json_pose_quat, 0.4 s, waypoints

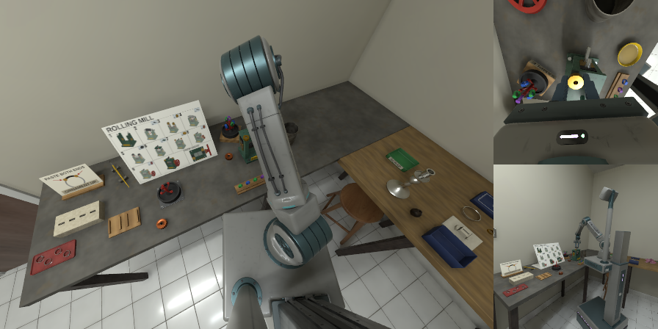R 595 25 990, 1 0 -100, -81 -59 0, 29. Base. Camera -8 145 1566, 53 -4 -85, -8 -100 0
{"arm": {"position": [0.595, 0.025, 0.990], "rotation": [0.000, -0.892, 0.451, -0.004], "gripper": 0.029}, "base": [0.000, 0.000, 0.000]}

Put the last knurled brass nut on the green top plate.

{"arm": {"position": [0.595, 0.026, 0.986], "gripper": 0.000}, "base": [0.000, 0.000, -0.001]}
